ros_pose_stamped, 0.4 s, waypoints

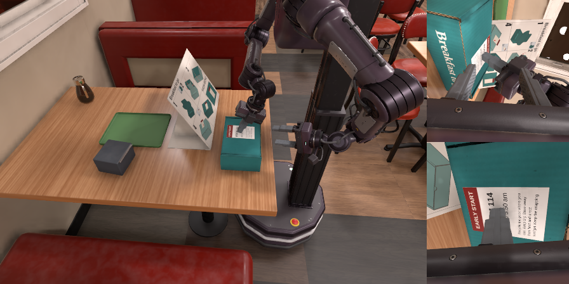R 232 134 99, 38 1 -93, -93 -4 -38, 0. L 93 228 163, 92 -31 -25, 26 2 96, 60. Base. Camera 186 971 835, 14 -71 -69, -99 -15 -4
right_pose: {position: {x: 0.2325, y: 0.1337, z: 0.0987}, orientation: {x: -0.707, y: 0.681, z: -0.133, w: 0.137}}
right_gripper: {position: 0.0000}
left_pose: {position: {x: 0.0933, y: 0.2276, z: 0.1630}, orientation: {x: 0.617, y: 0.492, z: 0.333, w: 0.515}}
left_gripper: {position: 0.0601}
base: {forward: 0.0000, left: 0.0000, turn_left: 0.000}

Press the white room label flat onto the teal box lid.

right_pose: {position: {x: 0.1981, y: 0.1321, z: 0.1033}, orientation: {x: -0.709, y: 0.678, z: -0.135, w: 0.135}}
left_pose: {position: {x: 0.0939, y: 0.2282, z: 0.1624}, orientation: {x: 0.618, y: 0.489, z: 0.338, w: 0.515}}
base: {forward: -0.0002, left: 0.0001, turn_left: 0.000}
